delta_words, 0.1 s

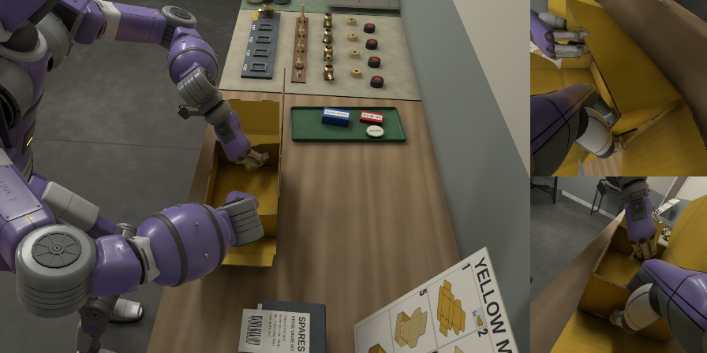R -66 790 626, -16 98 12, 16 -10 98, 0, tips 15 41 124, 22 52 126, 5 55 126, -12 46 121. L -16 780 834, 61 73 32, -21 -25 95, 0, tips 12 -39 124, 22 -52 126, 3 -53 125, -13 -52 121. Base. Camera 813, 1 71 70, 100 -1 0

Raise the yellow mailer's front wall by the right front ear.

R near 2 tipaway 0t502513496i499490496m500493497r500499499 L right 1 down 8 away 3 tipaway 1 tipright 2t507470486i497521490m501508496r500503499 B500500500
